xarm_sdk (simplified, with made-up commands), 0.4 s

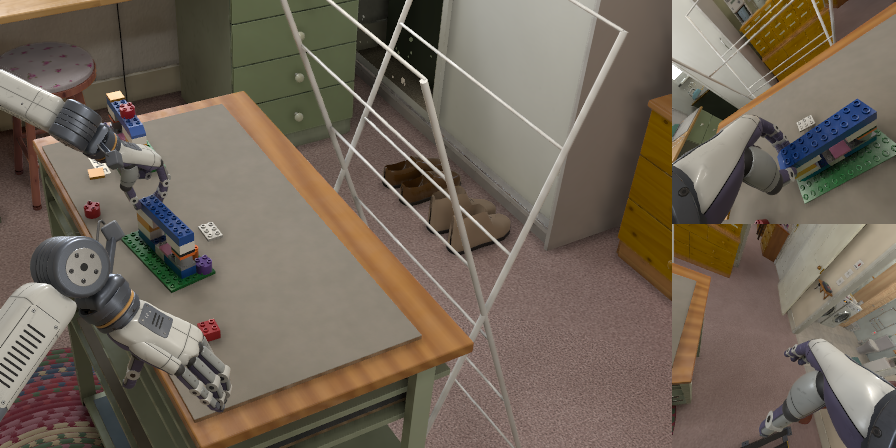R 613 -109 296, 0 0 -100, 100 0 0, 96, tips 15 -12 123, 21 106 124, 4 106 125, -13 107 122, -28 104 102. L 409 519 108, 5 0 -100, -74 -67 -3, 25, tips 15 -27 124, 22 -67 125, 8 -67 125, -10 -42 56, -22 -42 51. Base. Camera 855 -947 1214, -5 79 -61, 100 9 4
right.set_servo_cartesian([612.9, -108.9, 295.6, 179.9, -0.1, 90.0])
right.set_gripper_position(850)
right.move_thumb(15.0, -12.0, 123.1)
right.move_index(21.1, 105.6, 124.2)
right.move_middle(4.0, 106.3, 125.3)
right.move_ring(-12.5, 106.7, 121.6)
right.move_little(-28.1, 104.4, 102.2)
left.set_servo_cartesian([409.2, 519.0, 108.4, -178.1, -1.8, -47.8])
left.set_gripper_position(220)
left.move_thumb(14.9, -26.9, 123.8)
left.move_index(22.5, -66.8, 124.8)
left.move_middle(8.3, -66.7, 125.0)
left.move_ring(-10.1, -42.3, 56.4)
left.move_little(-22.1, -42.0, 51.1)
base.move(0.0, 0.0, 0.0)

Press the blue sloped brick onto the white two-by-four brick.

right.set_servo_cartesian([615.5, -106.8, 294.8, 180.0, 0.0, 90.0])
left.set_servo_cartesian([409.9, 519.2, 107.9, -178.8, -1.5, -47.9])
left.set_gripper_position(236)
left.move_thumb(15.0, -24.7, 123.9)
left.move_index(22.5, -69.0, 124.9)
left.move_middle(8.1, -68.8, 125.1)
left.move_ring(-9.7, -42.3, 57.1)
left.move_little(-21.7, -41.9, 51.6)
base.move(0.0, -0.1, 0.0)
